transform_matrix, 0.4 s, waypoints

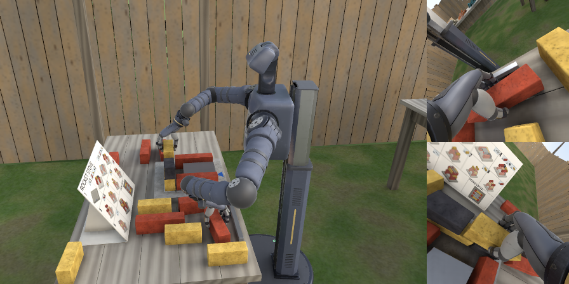R 508 -119 174, 0 0 -100, 97 22 0, 44, tips 16 18 124, 20 77 125, 4 77 126, -13 77 121, -27 76 109. L 244 293 47, 0 -1 -100, 94 35 0, 56, tips 15 -10 125, 21 -81 125, 4 -80 125, -13 -80 121, -28 -77 109. Base. Camera 199 1432 951, 5 -90 -43, -100 -5 0
right matrix: -0.223 0.975 -0.004 0.508 0.975 0.223 0.003 -0.119 0.004 -0.003 -1.000 0.174; gripper: 0.044; thumb: 0.016 0.018 0.124; index: 0.020 0.077 0.125; middle: 0.004 0.077 0.126; ring: -0.013 0.077 0.121; little: -0.027 0.076 0.109
left matrix: -0.354 0.935 0.000 0.244 0.935 0.354 -0.006 0.293 -0.005 -0.002 -1.000 0.047; gripper: 0.056; thumb: 0.015 -0.010 0.125; index: 0.021 -0.081 0.125; middle: 0.004 -0.080 0.125; ring: -0.013 -0.080 0.121; little: -0.028 -0.077 0.109
base: 0.000 0.000 0.000

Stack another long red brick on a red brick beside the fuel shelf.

right matrix: -0.223 0.975 0.000 0.508 0.975 0.223 0.000 -0.120 0.000 0.000 -1.000 0.148; gripper: 0.029; thumb: 0.013 0.049 0.115; index: 0.021 0.059 0.122; middle: 0.005 0.067 0.123; ring: -0.012 0.074 0.121; little: -0.027 0.074 0.109
left matrix: -0.354 0.935 0.002 0.244 0.935 0.354 -0.006 0.294 -0.007 0.000 -1.000 0.046; gripper: 0.043; thumb: 0.015 -0.015 0.125; index: 0.021 -0.072 0.125; middle: 0.004 -0.074 0.125; ring: -0.013 -0.072 0.121; little: -0.027 -0.076 0.109
